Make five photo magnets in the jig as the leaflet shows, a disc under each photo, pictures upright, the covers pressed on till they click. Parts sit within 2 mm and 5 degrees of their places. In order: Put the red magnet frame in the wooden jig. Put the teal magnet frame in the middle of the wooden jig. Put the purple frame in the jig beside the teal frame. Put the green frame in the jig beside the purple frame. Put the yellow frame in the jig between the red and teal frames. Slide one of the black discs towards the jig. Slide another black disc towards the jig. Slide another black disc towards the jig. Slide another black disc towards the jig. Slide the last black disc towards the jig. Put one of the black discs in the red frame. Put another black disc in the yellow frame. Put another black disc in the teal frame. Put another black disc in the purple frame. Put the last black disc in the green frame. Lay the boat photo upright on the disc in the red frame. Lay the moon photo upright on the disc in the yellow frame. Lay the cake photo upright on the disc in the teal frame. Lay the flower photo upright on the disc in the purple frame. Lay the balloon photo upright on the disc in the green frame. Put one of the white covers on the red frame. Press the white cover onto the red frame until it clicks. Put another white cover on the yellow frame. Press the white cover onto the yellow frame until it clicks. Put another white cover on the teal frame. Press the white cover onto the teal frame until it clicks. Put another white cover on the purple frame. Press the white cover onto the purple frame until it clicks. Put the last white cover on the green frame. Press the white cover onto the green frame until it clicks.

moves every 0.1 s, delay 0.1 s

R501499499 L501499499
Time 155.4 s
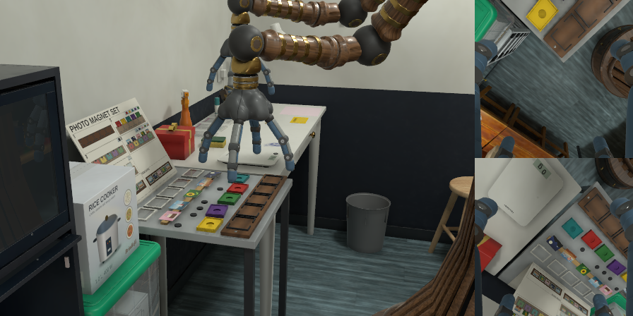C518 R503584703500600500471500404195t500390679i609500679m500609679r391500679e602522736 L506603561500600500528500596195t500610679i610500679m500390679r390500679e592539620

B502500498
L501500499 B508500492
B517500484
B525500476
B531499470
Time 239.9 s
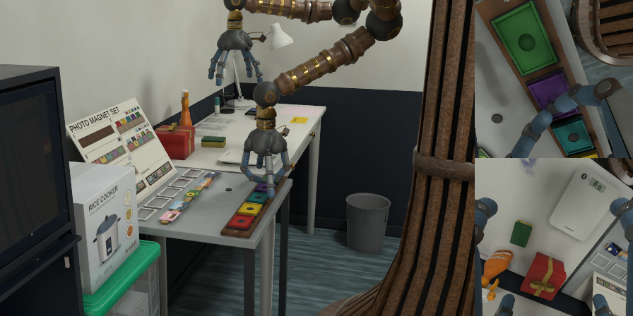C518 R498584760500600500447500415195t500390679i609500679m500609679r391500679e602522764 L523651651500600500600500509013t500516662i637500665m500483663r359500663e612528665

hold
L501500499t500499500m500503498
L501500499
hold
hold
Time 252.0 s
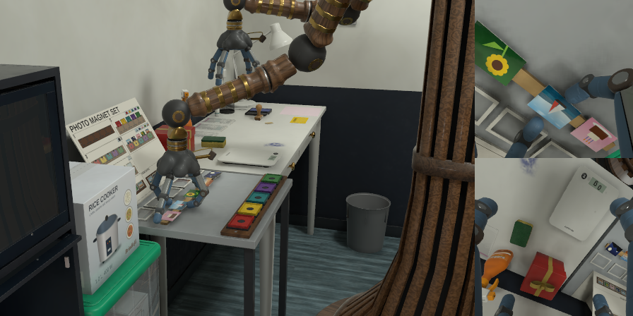C518 R498584760500600500447500415195t500390679i609500679m500609679r391500679e602522765 L458658622500600500595500468044t500532663i646500658m500468663r354500657e552547641

Lm500505500
Lm500504500
Lt500499500
Lt500498499m500501499
Lt500497499i497500503m500501499r503500503
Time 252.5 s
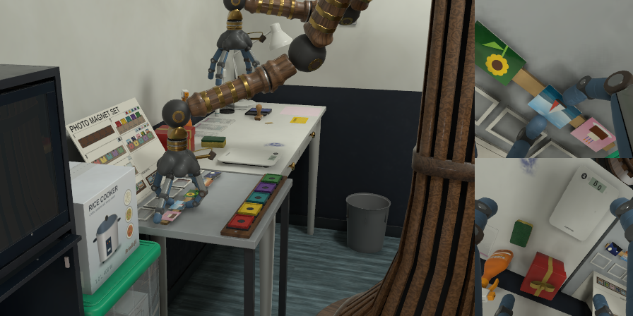C518 R498584760500600500447500415195t500390679i609500679m500609679r391500679e602522765 L458658622500600500595500468037t500529663i646500658m500472663r354500657e552547641

Li494500505m500502499r505500504
Li493500506
Lr503500503
Li496500503r504500503
L501499499
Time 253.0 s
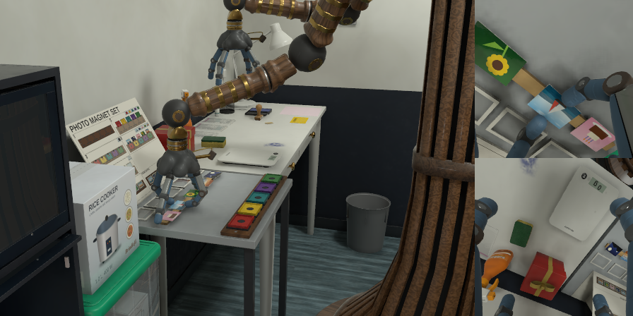C518 R498584760500600500447500415195t500390679i609500679m500609679r391500679e602522765 L458658622500600500595500468035t500528663i640500663m500473663r359500662e552547641

L501495499
L501489498
L505480496
L511475492e511498509
L523480483r501500501e519502506
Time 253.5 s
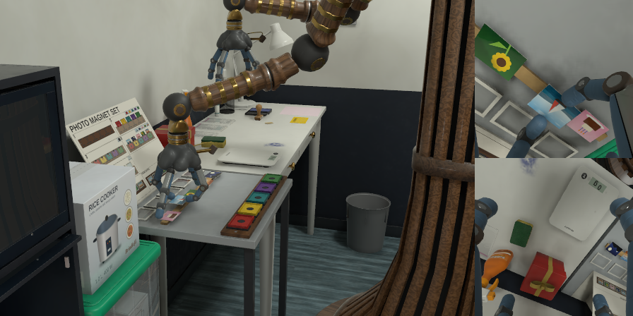C518 R498584760500600500447500415195t500390679i609500679m500609679r391500679e602522765 L460650620499600500595501468035t500528663i637500665m500473663r363500664e557547644

L534489474500499500500e527506501
L540496470e529508497
L541499469500499499500e528507497
L541500469e525506497
L540501469500499499500e523504499
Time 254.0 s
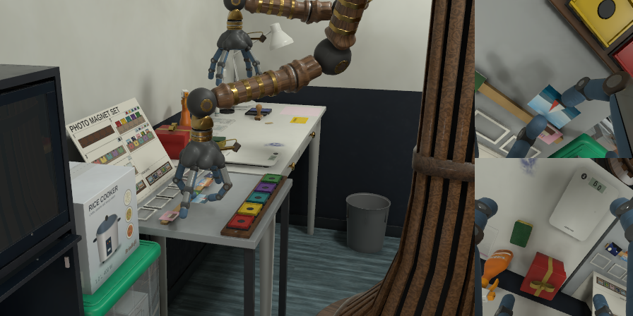C518 R498584760500600500447500415195t500390679i609500679m500609679r391500679e602522765 L480647605499600500595502470035t500528663i637500665m500473663r363500665e574550644

L541501469
L541501470500499498500
L538501472
L534503474500499499500
L524507482
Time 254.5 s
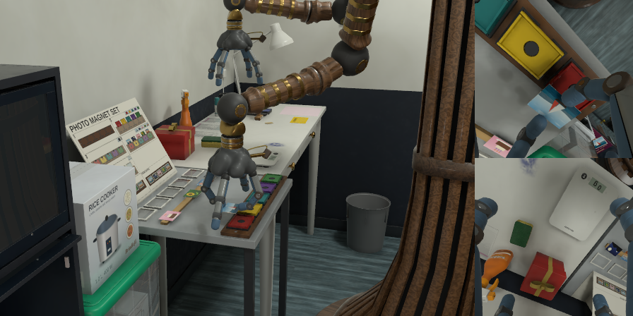C518 R498584760500600500447500415195t500390679i609500679m500609679r391500679e602522765 L501648590499600501596501471035t500528663i637500665m500473663r363500665e585550644

L513510490
L505509495
L502506498
hold
hold
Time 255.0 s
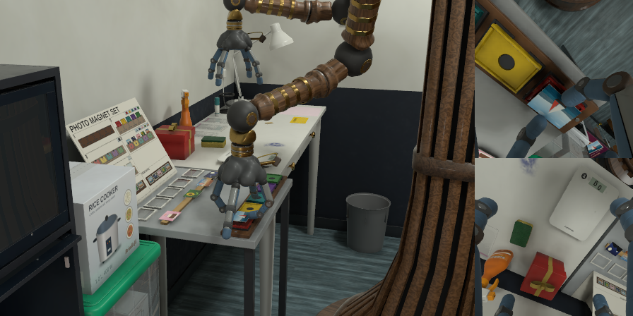C518 R498584760500600500447500415195t500390679i609500679m500609679r391500679e602522765 L504652587500600501596501472035t500528663i637500665m500473663r363500665e586551644

hold
L500502498500499500500
L499505497
L500505498
L500503499
hold
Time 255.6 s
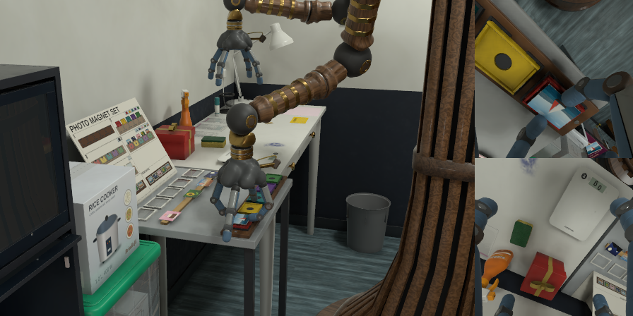C518 R498584760500600500447500415195t500390679i609500679m500609679r391500679e602522765 L504653587500600501596500472035t500528663i637500665m500473663r363500665e585551643

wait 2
L501500499
L501501499t500499500m500501500
Lt500501500m500499500
L500499500t500502500m500498500
L500492501t500503500m500497500
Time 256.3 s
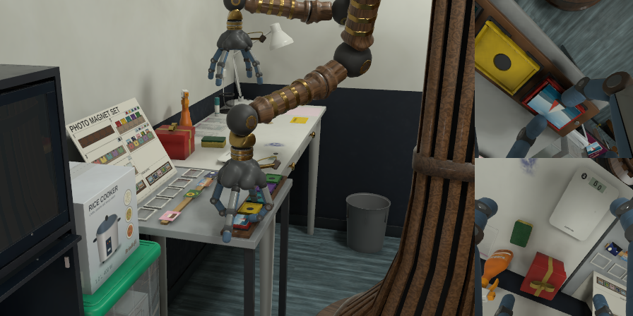C518 R498584760500600500447500415195t500390679i609500679m500609679r391500679e602522765 L504654587500600500596500472037t500529663i637500665m500472663r363500665e585551643

L499484505t500504500i501500499m500495500r499500499
L495484521500501500500t500505501i505500496m500495501r495500496
L492489538500502500500i507500495m500496501r493500494
L490494549i506500495r493500494
L488498552500501500500i504500497r495500496
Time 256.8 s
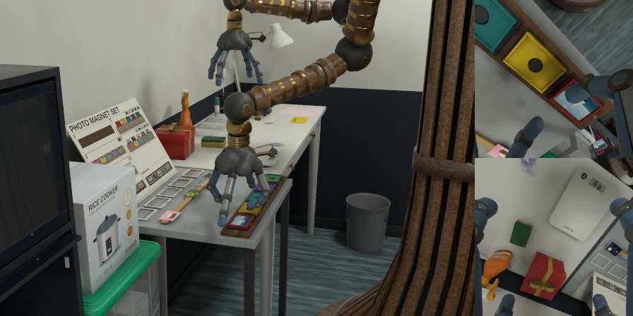C518 R498584760500600500447500415195t500390679i609500679m500609679r391500679e602522765 L500647602500600500596501471048t500534664i643500660m500467663r357500660e587546650

L488500553500502500500i502500498
L488500553500502500500
L488499552500502500500i501500499
L488499552
L488500552501501500500
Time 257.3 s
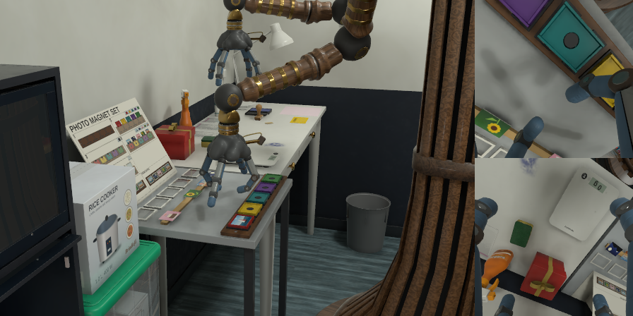C518 R498584760500600500447500415195t500390679i609500679m500609679r391500679e602522765 L493647631500600500595499468048t500534664i646500657m500466664r354500658e587540658

L488500553501502501500r500500499
L488499552500502501500
L488499552500502500500r499500499
L488499552501502500500
L488499552
